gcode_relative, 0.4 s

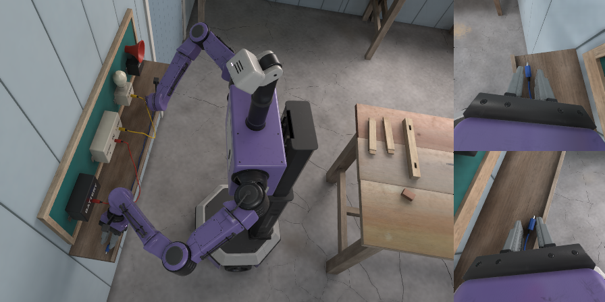R 448 -419 37, 17 -67 -72, -97 -25 1, 30. L 583 283 39, 31 55 -78, 87 -49 0, 27. Base. Camera 249 661 1417, -9 -49 -87, -100 4 8

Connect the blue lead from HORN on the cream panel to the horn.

T1 G91 G1 X5.6 Y-4.7 Z-12.3 A-0.1 B0.0 C-0.3 S29.6
T2 G91 G1 X4.4 Y3.0 Z-12.3
